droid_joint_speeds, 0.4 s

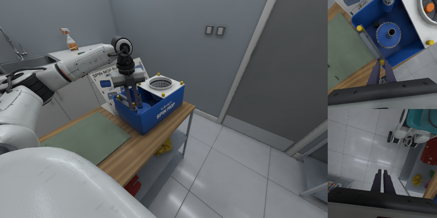R joints 115 64 -88 118 -68 105 -127, 362 -279 310, 0 2 -100, -6 100 2, 9. L joints 73 71 -60 96 -94 105 82, 439 432 209, -1 0 -100, 86 -52 0, 17. Torso joints 390. Base. Head 34 40. Camera 140 48 569, 63 43 -65, 56 -83 0

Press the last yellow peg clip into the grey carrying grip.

[0.00, -0.02, 0.00, -0.02, 0.00, 0.00, 0.00, 0.93, -0.14, 0.02, -0.05, 0.00, -0.05, -0.18, -0.02, 0.94, 0.000, 0.000, 0.000, 0.000, 0.00, 0.00]
